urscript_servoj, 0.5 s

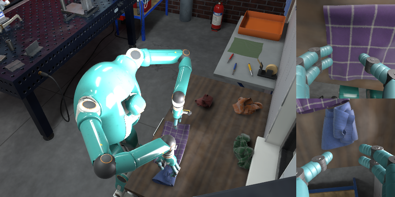R joints 86 66 -84 112 90 -75 68, 420 -212 911, 1 0 -100, 100 -9 1, 44, tips 0 -31 146, 12 30 147, -12 30 147. L joints 70 58 -81 123 -109 76 -2, 334 167 821, 0 0 -100, 12 -99 0, 44, tips 0 31 145, 12 -30 147, -12 -30 147. Torso joints 486. Base. Camera 658 -836 2078, -33 63 -70, 91 42 -4
servoj([1.5021, 1.1560, -1.4695, 1.9484, 1.5661, -1.3099, 1.1932]) # right
rq_move(166) # right
set_thumb([0.000, -0.031, 0.146]) # right
set_index([0.012, 0.030, 0.147]) # right
set_middle([-0.012, 0.030, 0.147]) # right
servoj([1.2149, 1.0178, -1.4137, 2.1479, -1.9083, 1.3334, -0.0269]) # left
rq_move(166) # left
set_thumb([0.000, 0.031, 0.145]) # left
set_index([0.012, -0.030, 0.147]) # left
set_middle([-0.012, -0.030, 0.147]) # left
set_torso([0.486])
set_base([0.000, 0.000, 0.0000])

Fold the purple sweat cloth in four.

servoj([1.1927, 1.0027, -1.4270, 2.1258, -1.9381, 1.3173, -0.0298]) # left
set_index([0.012, -0.029, 0.147]) # left
